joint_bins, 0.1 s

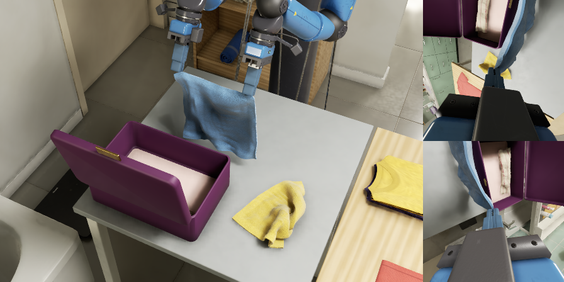R joints -19 8 124 -8 -102 -78, 522 -98 294, 50 3 -86, 86 5 50, 2. L joints -19 6 126 -11 -104 -73, 511 112 294, 50 3 -87, -86 -5 -50, 2. Torso joints 774. Base. Camera 1448 541 1225, -58 -34 -74, -50 87 0

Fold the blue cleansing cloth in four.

129 129 121 129 131 127 8 129 129 121 130 131 128 8 128 128 128 128
